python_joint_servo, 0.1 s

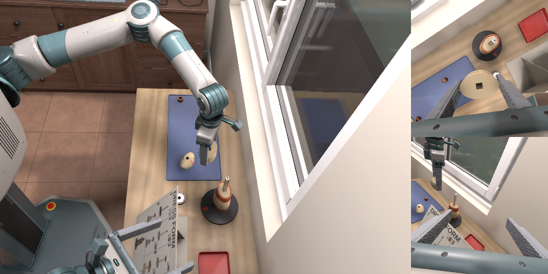R joints 41 39 -12 132 -120 81 4, 629 -191 400, 71 55 -43, 67 -72 17, 128. L joints 106 28 -108 83 -76 79 37, 699 169 274, 4 -2 -100, -25 -97 1, 79. Torso joints 723. Base. Camera 666 -423 1189, 2 58 -81, 99 9 8
right.servo_j([0.724, 0.674, -0.207, 2.296, -2.097, 1.421, 0.067])
right.gripper.move(0.128)
left.servo_j([1.848, 0.496, -1.887, 1.454, -1.333, 1.378, 0.653])
left.gripper.move(0.079)
torso.move(0.723)
base.move(0.000, 0.000, 0.000)

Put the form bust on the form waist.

right.servo_j([0.723, 0.674, -0.207, 2.296, -2.096, 1.420, 0.066])
left.servo_j([1.861, 0.429, -1.895, 1.391, -1.317, 1.388, 0.880])
left.gripper.move(0.069)
